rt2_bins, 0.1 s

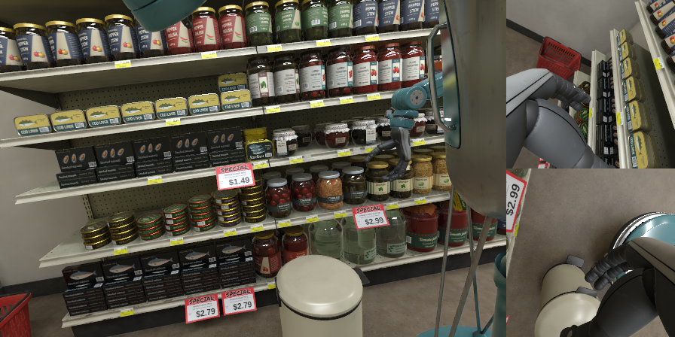R 333 -310 648, 71 33 -63, -64 -8 -77, 61, tips 15 9 125, 21 85 125, 4 85 125. L 593 78 1112, 68 -66 -32, -52 -74 42, 96, tips 15 12 123, 21 -106 124, 4 -106 125. Camera 158 509 872, 63 -74 -23, -78 -62 -12

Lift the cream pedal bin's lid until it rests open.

0 124 137 110 131 126 125 90 128 128 128 128 128 128 128 128 128 128 128 128 128 128 128 0 128 128 128 128 128 128 128 128 128
